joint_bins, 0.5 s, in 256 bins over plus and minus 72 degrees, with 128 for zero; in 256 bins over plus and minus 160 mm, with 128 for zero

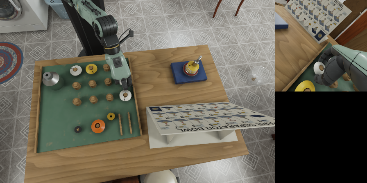R joints -25 -4 114 -8 -74 13, 505 190 35, 0 0 -100, 98 20 0, 50, tips 20 22 148, 31 90 149, 8 91 149, -13 48 74. Torso joints 737. Base. Camera 821 172 707, -34 11 -94, 15 99 6

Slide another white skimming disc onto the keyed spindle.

128 129 131 128 125 128 77 128 128 128 128 128 128 128 128 128 128 129 124 128 128 128 128
